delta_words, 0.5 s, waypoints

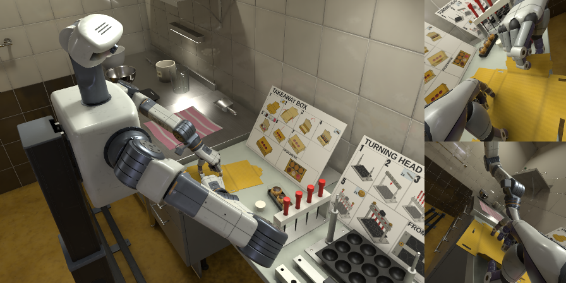R -78 918 1028, -17 84 52, -25 -55 80, 28, tips 16 17 107, 16 77 108, 6 44 75, -10 40 66, -22 39 59. L -60 938 1150, 1 100 0, -94 1 34, 48, tips 12 -3 124, 14 -89 126, 6 -44 73, -10 -41 64, -21 -40 58. Base. Camera 953, -3 55 83, 100 6 0

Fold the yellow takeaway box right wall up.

R left 6 up 17 away 21 tipaway 0 close 1t500500500i500500500m500500500l500500500 L left 2 down 6 near 1 tipaway 0 open 1t502500500i501499500m500500499r500500500l500500500 B500500500
